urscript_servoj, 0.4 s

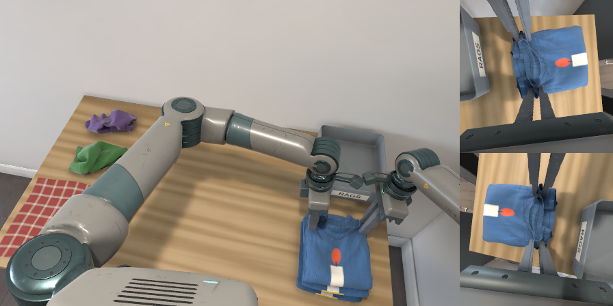R joints 86 35 -99 89 -81 83 -57, 608 -196 76, -21 6 -98, 93 33 -17, 13. L joints 77 13 -88 93 86 -81 9, 548 -67 70, -13 -17 -98, -93 -33 18, 14. Torso joints 714. Base. Camera 74 -49 961, 51 27 -81, 50 -86 2
servoj([1.5053, 0.6148, -1.7324, 1.5564, -1.4218, 1.4435, -0.9881]) # right
rq_move(228) # right
servoj([1.3459, 0.2272, -1.5421, 1.6226, 1.5028, -1.4101, 0.1653]) # left
rq_move(227) # left
set_torso([0.714])
set_base([0.000, 0.000, 0.0000])

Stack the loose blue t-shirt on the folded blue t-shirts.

servoj([1.5044, 0.6131, -1.7315, 1.5509, -1.4200, 1.4444, -0.9920]) # right
rq_move(244) # right
servoj([1.3478, 0.2258, -1.5435, 1.6204, 1.5010, -1.4121, 0.1652]) # left
rq_move(246) # left
set_base([0.000, 0.000, 0.0001])
